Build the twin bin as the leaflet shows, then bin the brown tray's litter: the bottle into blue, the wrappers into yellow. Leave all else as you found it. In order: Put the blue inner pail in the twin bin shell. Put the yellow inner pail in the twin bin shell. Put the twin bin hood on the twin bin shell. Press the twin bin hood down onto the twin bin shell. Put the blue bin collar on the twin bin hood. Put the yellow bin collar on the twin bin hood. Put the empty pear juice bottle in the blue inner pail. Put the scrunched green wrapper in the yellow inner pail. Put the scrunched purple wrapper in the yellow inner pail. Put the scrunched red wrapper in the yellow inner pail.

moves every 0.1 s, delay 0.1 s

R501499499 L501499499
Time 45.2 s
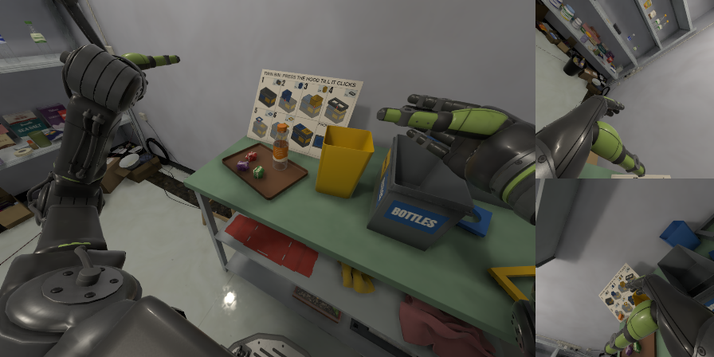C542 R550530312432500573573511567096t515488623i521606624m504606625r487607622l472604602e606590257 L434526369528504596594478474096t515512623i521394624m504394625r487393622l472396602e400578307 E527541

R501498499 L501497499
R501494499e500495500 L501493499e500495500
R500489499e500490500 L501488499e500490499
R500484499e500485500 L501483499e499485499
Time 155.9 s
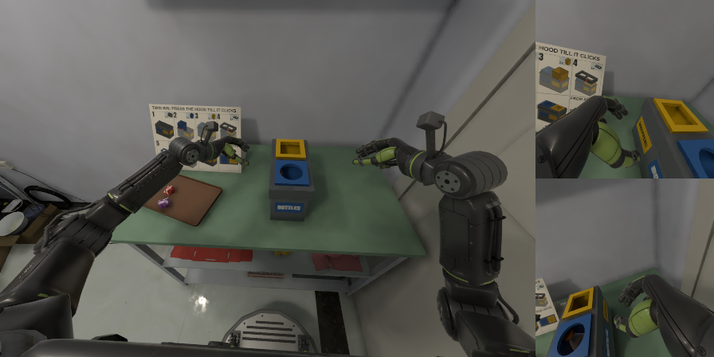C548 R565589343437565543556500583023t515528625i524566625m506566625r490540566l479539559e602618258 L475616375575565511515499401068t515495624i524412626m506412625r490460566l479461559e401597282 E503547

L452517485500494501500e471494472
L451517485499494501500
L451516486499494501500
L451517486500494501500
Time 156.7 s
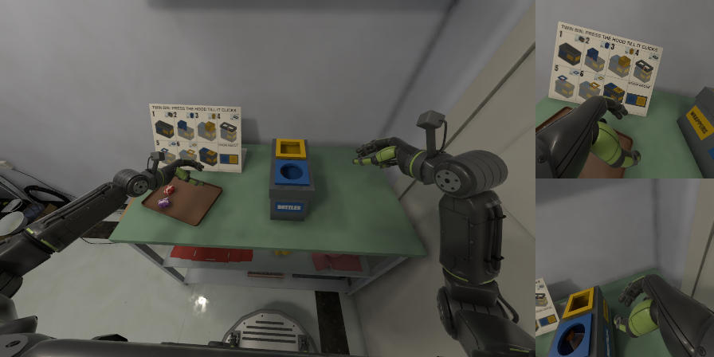C548 R565588343437565543556500583023t515528625i524566625m506566625r490540566l479539559e602617258 L433631363570567524534499406068t515495624i524412626m506412625r490460566l479461559e380590257 E503547

L452517485500494501500
L452517485500494502500
L452517485499494502500
L452517486499494501500
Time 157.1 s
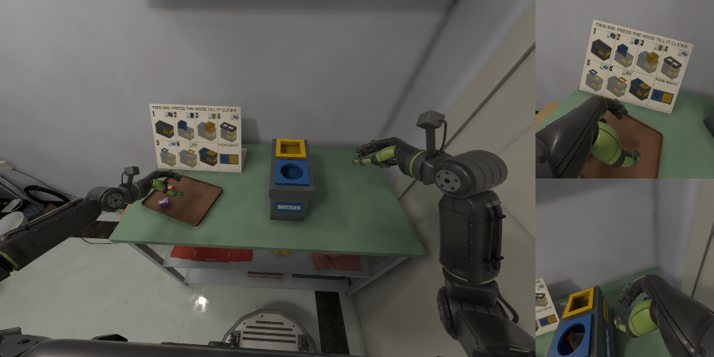C548 R565588343437565543556500583023t515528625i524566625m506566625r490540566l479539559e602617258 L411638357566569530543500409068t515495624i524412626m506412625r490460566l479461559e375584249 E503547

L451517486500493501500
L454516486500494501500
L461513488500495501500
L470510490500496501500
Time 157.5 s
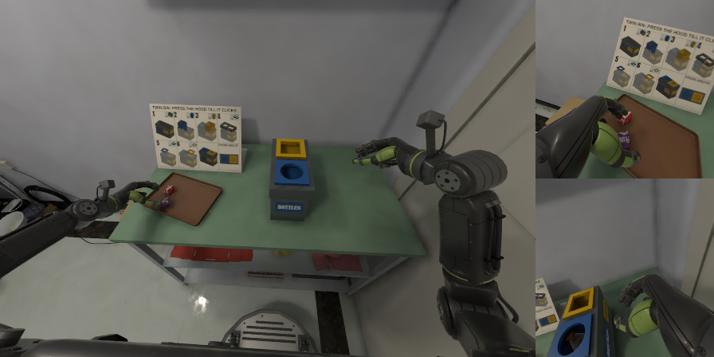C548 R565588343437565543556500583023t515528625i524566625m506566625r490540566l479539559e602617258 L390646351561570536551500414068t515495624i524412626m506412625r490460566l479461559e374584243 E503547

L484505494
hold
hold
hold
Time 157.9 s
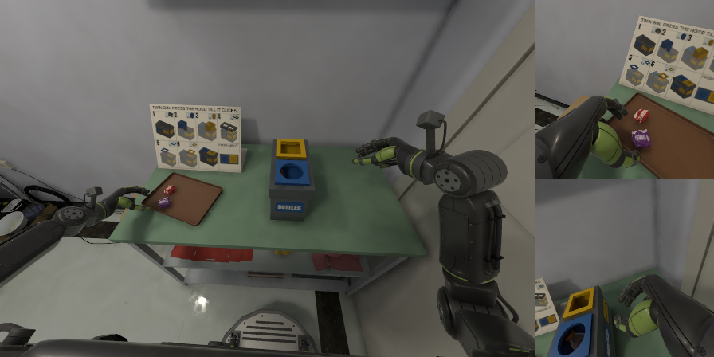C548 R565588343437565543556500583023t515528625i524566625m506566625r490540566l479539559e602617258 L382649348560571538554500416068t515495624i524412626m506412625r490460566l479461559e375587240 E503547

hold
hold
hold
L501498499
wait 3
L510508504498498503500t500494500i500504500m500505500
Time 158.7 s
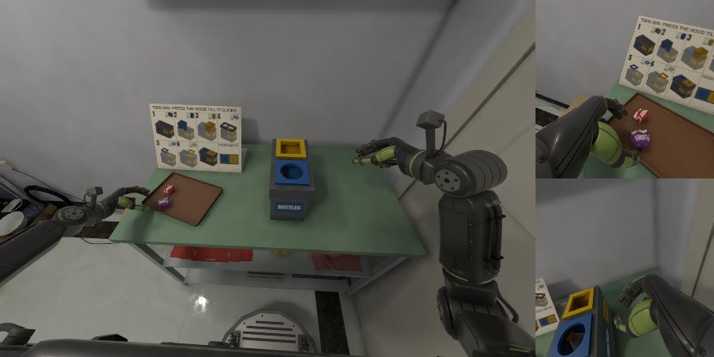C548 R565588343437565543556500583023t515528625i524566625m506566625r490540566l479539559e602617258 L382649348560571538554500416068t515495624i524412626m506412625r490460566l479461559e375587240 E503547

L518516508497497505500
L519518510498498504500t500494500i500504500m500505500
L516518509499499503500t500495500i500504500m500505500
L514516507t500495500i500504500m500505500
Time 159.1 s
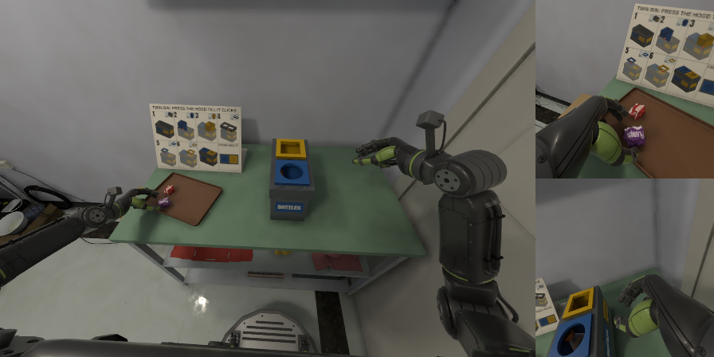C548 R565588343437565543556500583023t515528625i524566625m506566625r490540566l479539559e602617258 L388656352555575537556500417057t515489624i524416626m506417625r490460566l479461559e375585246 E503547

L510512505t500496500i500505500m500505500
L505507502t500496500i500505500m500505500
Lt500496500i500505500m500505500
L502502499499500500500i500505500m500505500
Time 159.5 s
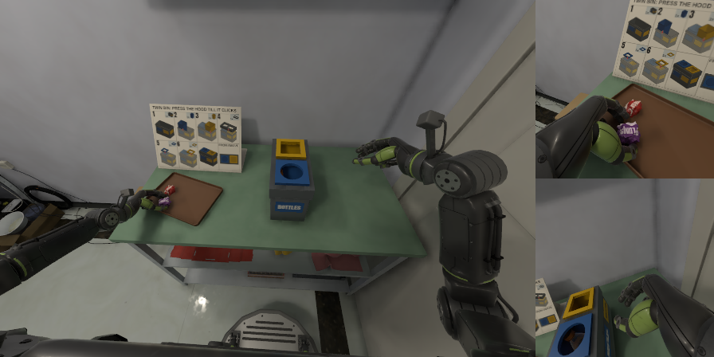C548 R565588343437565543556500583023t515528625i524566625m506566625r490540566l479539559e602617259 L391660354554575538557501418046t515484624i524422626m507423625r490460566l479461559e377588250 E503547

Lt500497500i500505500m499505500
Lt500497500i500506500m499505500
Lt500496500i500506500m499505500
Lt500496500i500506500m500506500
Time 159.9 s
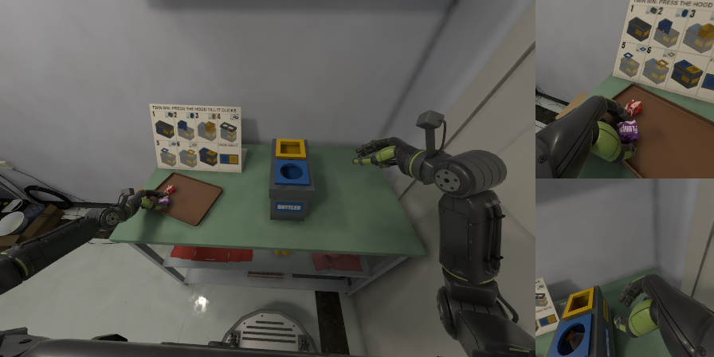C548 R565588343437565543556500583023t515528625i524566625m506566625r490540566l479539559e602617259 L390660355553576538557501418038t515480624i524428626m507427625r490460566l479461559e377589251 E503547

Lt500501500i500501500m500505500
Lt500499500i500502500m500501500
Lt500494499i499504499m499502499
Lt501488498i499506498m499504498r500500497l500500498
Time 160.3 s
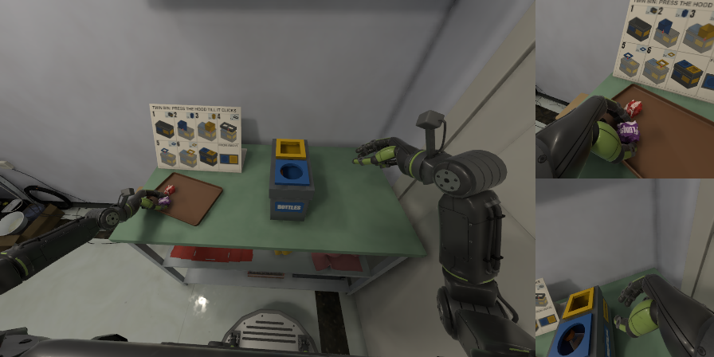C548 R565588343437565543556500583023t515528625i524566625m506566625r490540566l479539559e602617259 L390660355553576538557501418036t515481624i524430626m507430626r490460566l479461559e377589251 E503547

Lt501485497i499508498m499506498
Lr500500497l501500497
L503499497r500500497
L503485497r500500497l501499498
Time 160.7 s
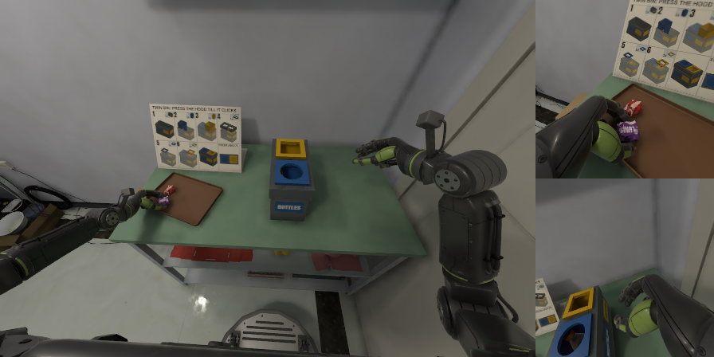C548 R565588343437565543556500583023t515528625i524566625m506566625r490540566l479539559e602617258 L390660355553576537557501418034t515479624i524431625m506431625r490460563l479461556e377589251 E503547

L502470498r500500497l500500498
L501463499t501488498i499507499m500504499r500500497l500500498
L501468498t501491499i499506499m500503500l500500498
L501480498t501489498m500503499r500499498l500499498
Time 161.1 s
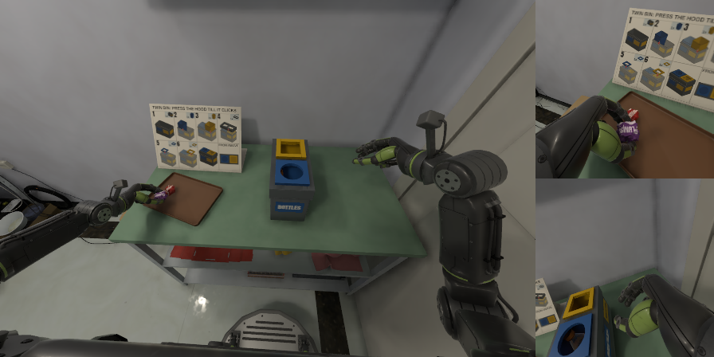C548 R565588343437565543556500583023t515528625i524566625m506566625r490540566l479539559e602617258 L391649354554576537557500418034t515479624i524431626m506431625r490460559l479460554e375583248 E503547

L501492499500500500500t501490499r500499498
Ll500499499
Lr499499499l500499499
L504497499
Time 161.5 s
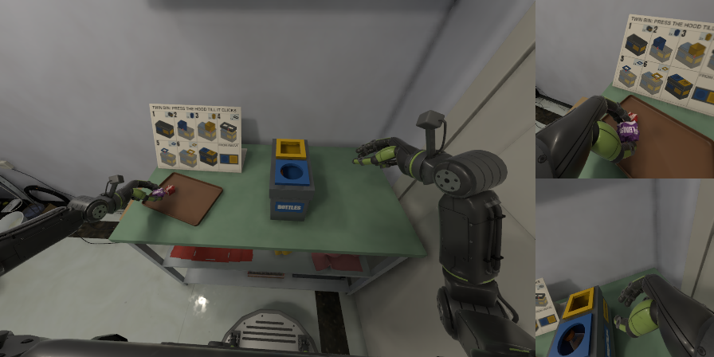C548 R565588343437565543556500583023t515528625i524566625m506566625r490540566l479539559e602617258 L391646354554576537557500418034t515480625i523431626m506431625r490459557l479459552e374581247 E503547

L515489502500502499500
L529480506501504499500t501490498r500498499
L539473509501506499500
L544470510500506498500
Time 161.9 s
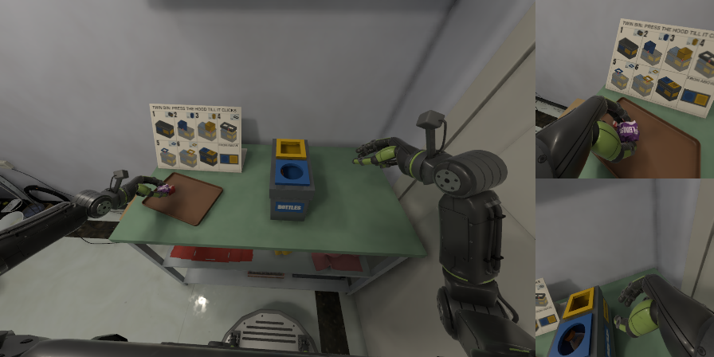C548 R565588343437565543556500583023t515528625i524566625m506566625r490540566l479539559e602617258 L399641356556575535553500415034t515480625i523431626m506430625r490458556l478459551e374581247 E503547

L545468511501506498500
L545469510501507498500t501489498
L545469510501507498500t501488497i500507498m500504499
L546469510501507498500t501486497i499508498m500505499
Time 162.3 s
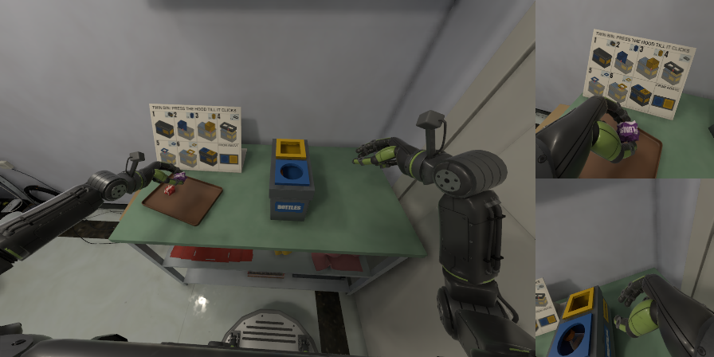C548 R565588343437565543556500583023t515528625i524566625m506566625r490540566l479539559e602617258 L419628361562573530545499411034t515479624i523431626m506430625r490457556l478459551e376584252 E503547

L545469510501506498500t501488498i499507498m500504499
L545469510501506498500t501491499i499506499m500503500
L545470510501507498500
L547471511501507499500m500503499
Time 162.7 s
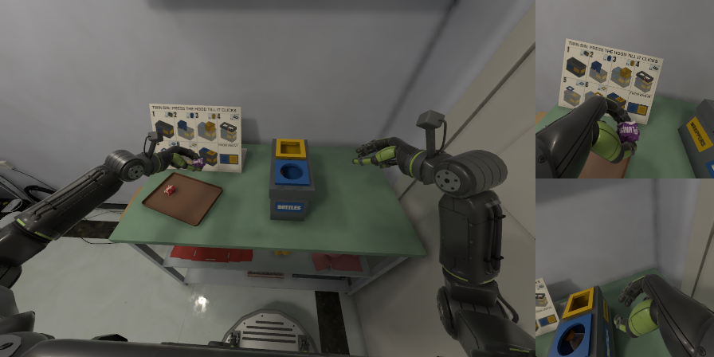C548 R565588343437565543556500583023t515528625i524566625m506566625r490540566l479539559e602617258 L438616366566571525536499407034t515480624i524431626m506430625r490457556l478459551e381588261 E503547

L547475511501507499500
L549480511500507498500
L551485511501507497500
L552489512501507498500e530504530
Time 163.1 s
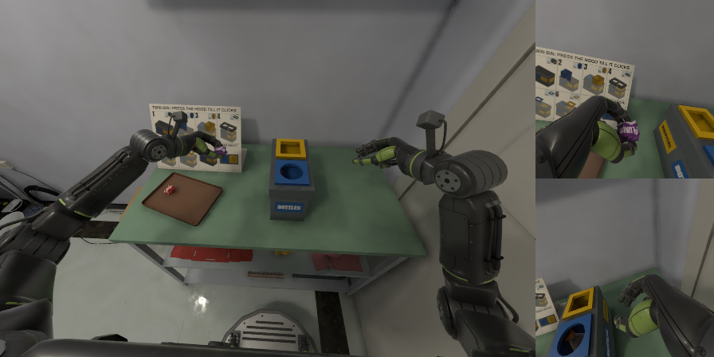C548 R565588343437565543556500583023t515528625i524566625m506566625r490540566l479539559e602617258 L459606372571569518526498404034t515480624i524431626m506431625r490457556l478459551e391591275 E503547

L552494512501507498500e532502530
L552496512501507498500
L553499512501508498500t501489498
L553498512501508498500t501487497i499507498m500504499
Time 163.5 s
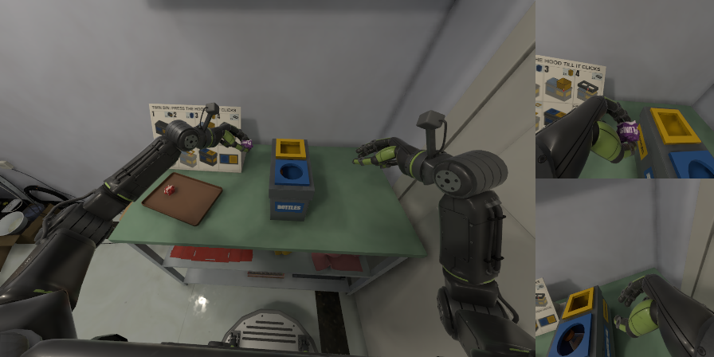C548 R565588343437565543556500583023t515528625i524566625m506566625r490540566l479539559e602617258 L482604378574566510515498401034t515480624i524431626m506431625r490457556l478459551e404593288 E503547

L553498512501507497500t501486497
L552499512501507497500
L552499512501507498500m500505499
L549500511501506498500
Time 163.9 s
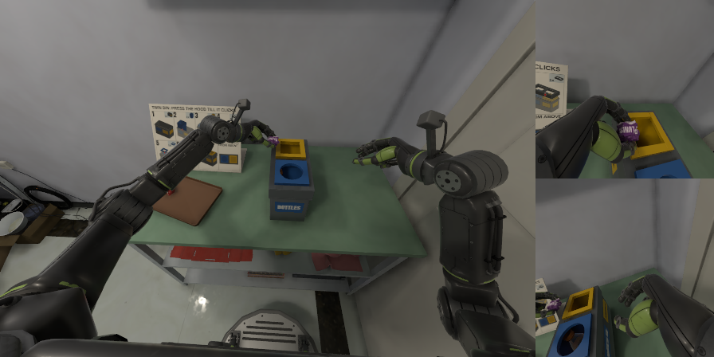C548 R564588343437565543556500583023t515528625i524566625m506566625r490540566l479539559e602617258 L505605384577563502503499400033t515479624i524431625m507430625r490457556l478459551e422593298 E503547

L537508508501505498500
L523516505501503499500
L509512502501501499500
Lt502489498m499504499
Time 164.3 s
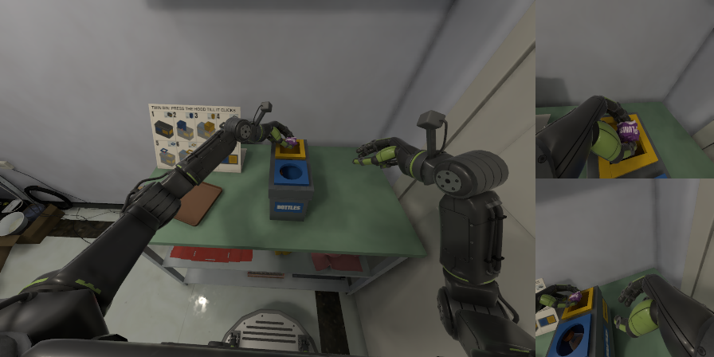C548 R564588343437565543556500583023t515528625i524566625m506566625r490540566l479539559e601617258 L519609387579562497496500400033t515479624i524431625m507430625r490457556l478459551e437592302 E503547

Lt502491499i499506499m499503499
hold
L499499499m500503499
Lt501490498i500506499
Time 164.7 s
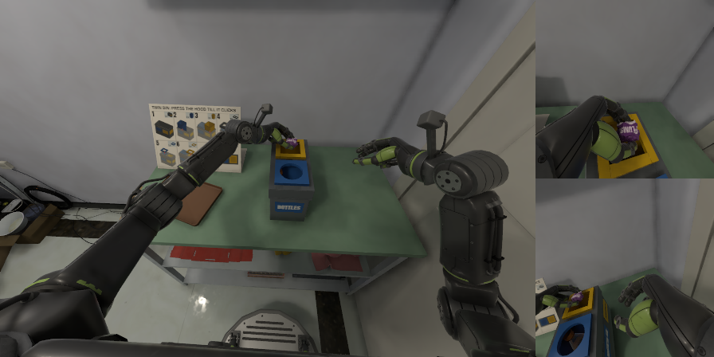C548 R564588343437565543556500583023t515528625i524566625m506566625r490540566l479539559e602617258 L519610388579561497497500400034t515479624i523430626m506431625r490457556l478459551e438593302 E503547

L498499499
hold
hold
hold
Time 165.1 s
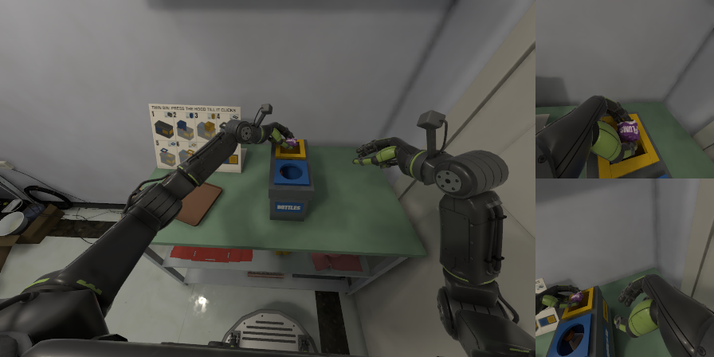C548 R564588343437565543556500583023t515528625i524566625m506566625r490540566l479539559e601617258 L519610388579561497497500400034t515479624i524430626m506430625r490457556l478459551e438593302 E503547

Lt500495499i499503499m500501499
Lt500500501i499500500m500501500
Lt500502500i500498500m500498500
Lt500504500i500496500m500496500
Lt500510499i501487500m500488500r500501502l500501502
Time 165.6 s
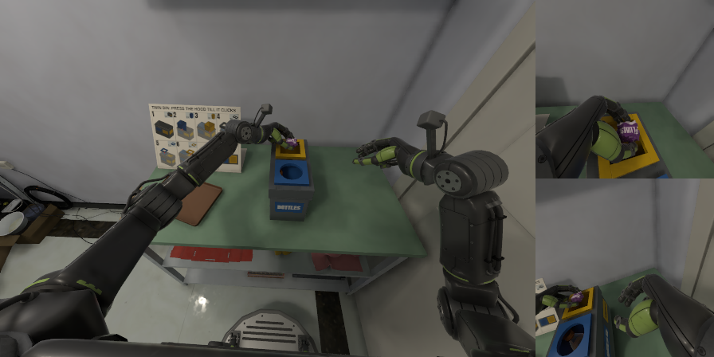C548 R564588343437565543556500583023t515528625i524566625m506566625r490540566l479539559e601617258 L519610388579561497497500400037t515481625i524429626m506429625r490457556l478459551e438593302 E503547

Lt500515500i500483500m500483500r500502504l500501504
Lt500511500r500501503l500501503
Lt500505500r500501506l501501505
hold
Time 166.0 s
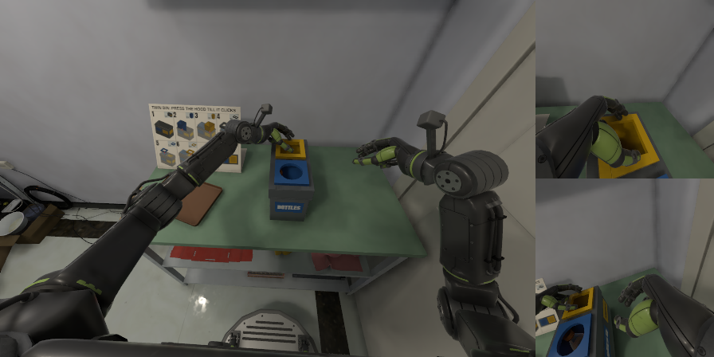C548 R564588343437565543556500583023t515528625i524566625m506566625r490540566l479539559e601617258 L519610388579561497497500400067t515495625i524412626m506413625r490459560l478460555e438593302 E503547

Lr500501505l501501504
Lr500500502l500500502
Lr500500502
hold
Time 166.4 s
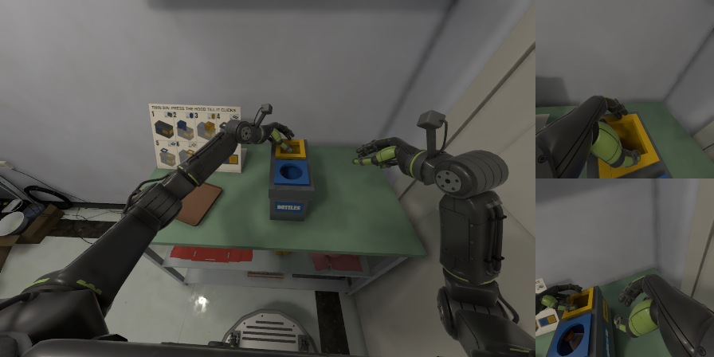C548 R564588343437565543556500583023t515528625i524566625m506566625r490540566l479539559e601617258 L519610388579561497497500400068t515495624i524411626m506412625r490460565l479461559e438593302 E503547

hold
hold
hold
L495492498500499500500
L488479497500498500500e488491502
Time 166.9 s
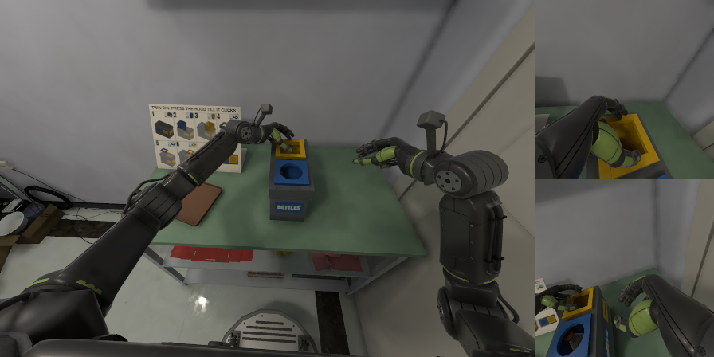C548 R564588343437565543556500583023t515528625i524566625m506566625r490540566l479539559e601617258 L519610388579561497497500400068t515495624i524411626m506412625r490460566l479461559e438593302 E503547

L475480495500495500500
L460496492500490500500
L449513489500487500500
L447517488500487500500
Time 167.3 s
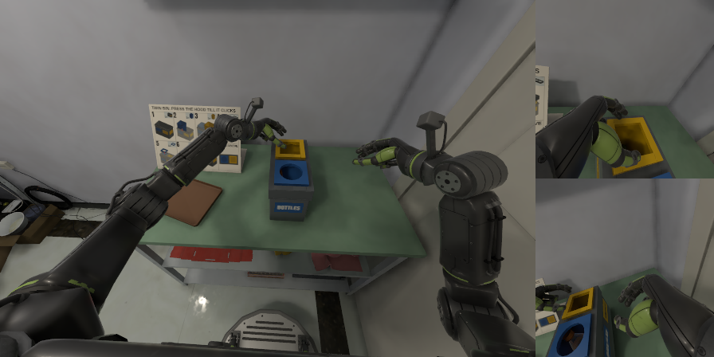C548 R564589343437565543556500583023t515528625i524566625m506566625r490540566l479539559e601617257 L509605386578562504505500400068t515495624i524411626m506412625r490460566l479461559e427593300 E503547

L448517488499487500500
L449517489499487499500
L449518489500487500500e468511472
L449517489500487500500e470508472
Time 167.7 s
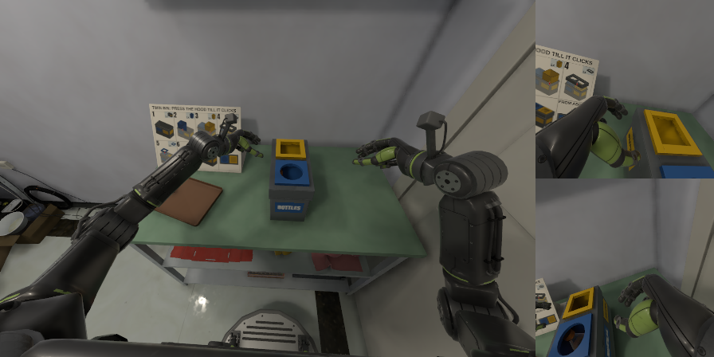C548 R565589343437565543556500583023t515528625i524566625m506566625r490540566l479539559e602617258 L486613382576562520525500403068t515495624i524411626m506412625r490460566l479461559e412601288 E503547

L449516489500487500500e473507472
L449518489500487500500
L449518489500487500500
L450517489500487500500
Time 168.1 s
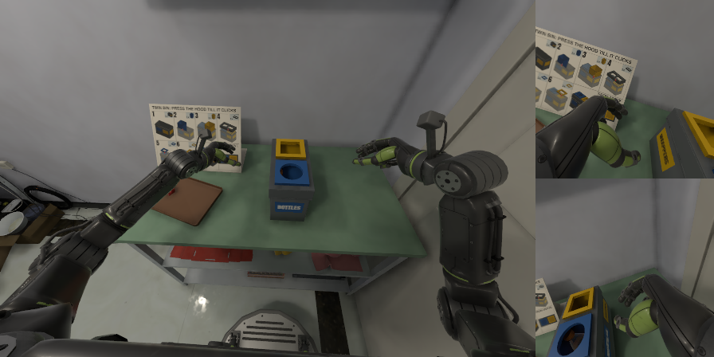C548 R565588343437565543556500583023t515528625i524566625m506566625r490540566l479539559e602617258 L467619378571562533542500409068t515495624i524411626m506412625r490460566l479461559e400604275 E503547

L449518489500487500500
L450518489500487500500
L450517489499486500500e486500475
L450517490499486500500e488499477
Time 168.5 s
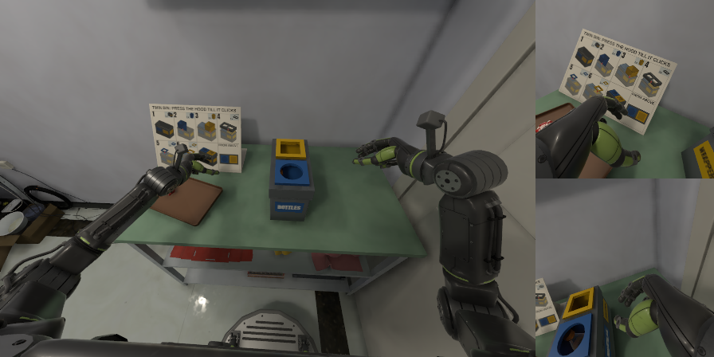C548 R565588343437565543556500583023t515528625i524566625m506566625r490540566l479539559e602617258 L441628373562562548561500421068t515495624i524411626m506412625r490460566l479461559e393606262 E503547

L450517490500486500500e490500477
L450518489500487500500
L449518489500487500500
L449518490500486501500
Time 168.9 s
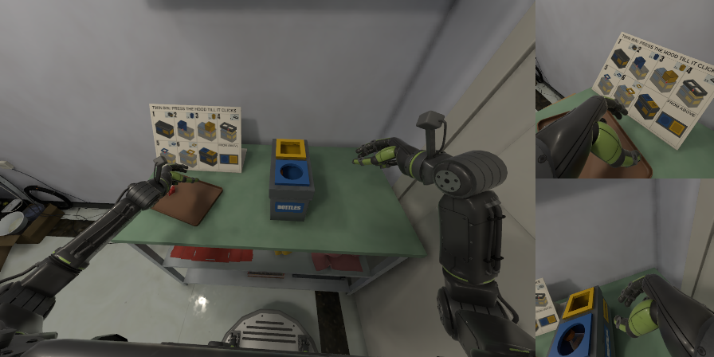C548 R565588343437565543556500583023t515528625i524566625m506566625r490540566l479539559e602617258 L419636368551563559575500434068t515495624i524411626m506412625r490460566l479461559e388606252 E503547

L451518490500486501500
L452517489500486500500e500504486
L456515490500488500500e500502490
L463512492500490501500e501503493
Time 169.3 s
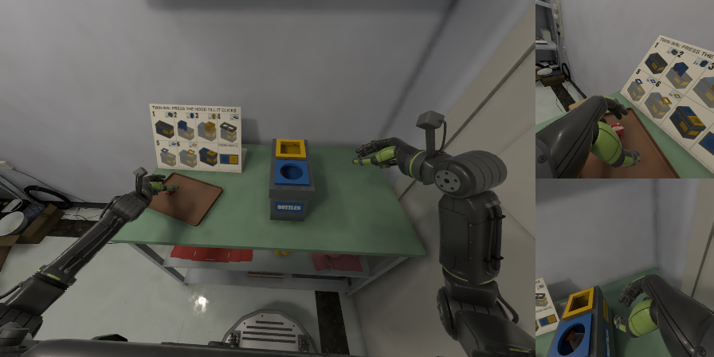C548 R565588343437565543556500583023t515528625i524566625m506566625r490540566l479539559e602617258 L397644364538563568587500451068t515495624i524411626m506412625r490460566l479461559e387607244 E503547

L476509495500493500500
L490503498
hold
hold
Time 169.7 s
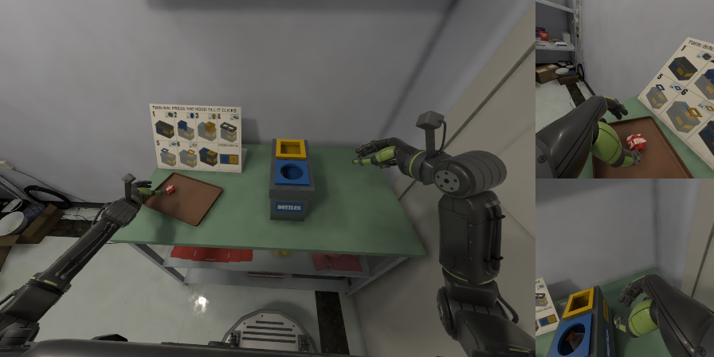C548 R565588343437565543556500583023t515528625i524566625m506566625r490540566l479539559e602617258 L386648362531563571592500460068t515495624i524411626m506412625r490460566l479461559e388608242 E503547

hold
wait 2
L502498499
L503498499
hold
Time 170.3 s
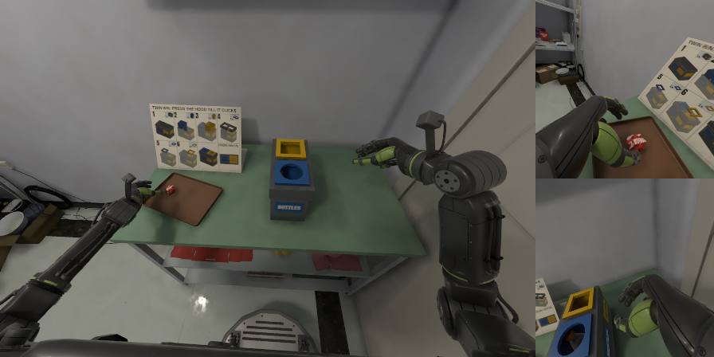C548 R565588343437565543556500583023t515528625i524566625m506566625r490540566l479539559e602617258 L386648362531563571592500460068t515495624i524411626m506412625r490460566l479461559e388608242 E503547

hold
hold
L503509506498502501500t500495500i500504500m500505500
L507519513496503502500
L508522515496503502500t500495500i500504500m500505500
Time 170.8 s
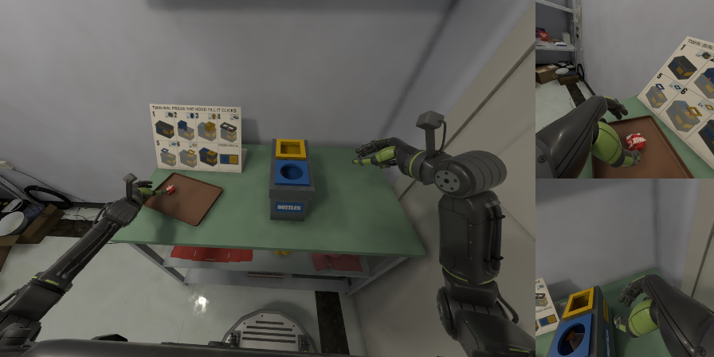C548 R565588343437565543556500583023t515528625i524566625m506566625r490540566l479539559e602617258 L386650363532564570591500459067t515494624i524412626m506413625r490460566l479461559e388609244 E503547

L508520514498503502500t500495500i500504500m500505500
L507516511i500504500m500505500
L506513508t500496500i500504500m500505500
L503507504t500496500i500505500m500505500
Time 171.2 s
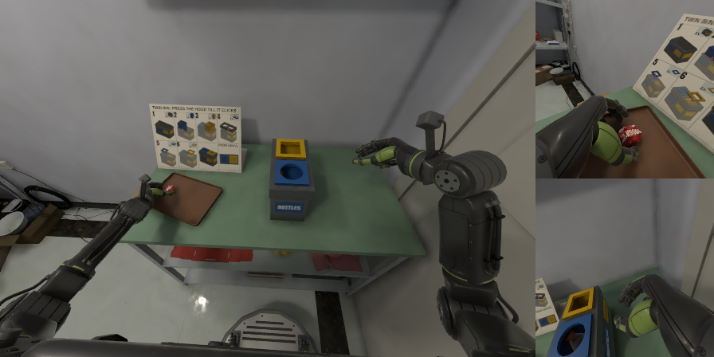C548 R565589343437565543556500583023t515528625i524566625m506566625r490540566l479539559e602617258 L389659369533567566590500455054t515488624i524418626m506420625r490460566l479461559e394613251 E503547

Lt500496500i500505500m500505500
L501500499t500496500i500505500m500505500
Lt500496500i500506500m500505500
Lt500496500i500506500m500505500
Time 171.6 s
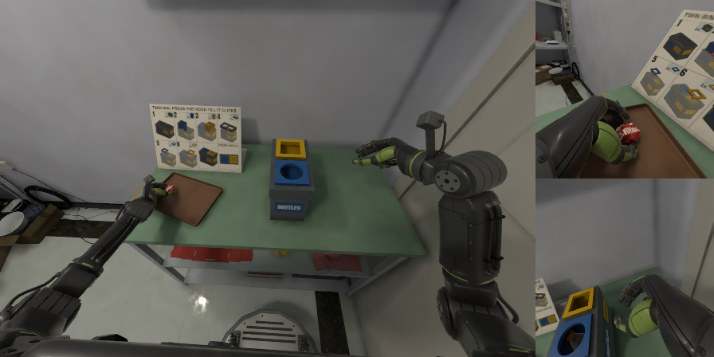C548 R565588343437565543556500583023t515528625i524566625m506566625r490540566l479539559e602617258 L390661370533567567590501456044t515483624i524424626m506425625r490460566l479461559e396614253 E503547

Lt500496500i500506500m500505500
Lt500496500i500506500m500505500
Lt500496500i500506500m500505500
Lt500501500i500506500m499500500
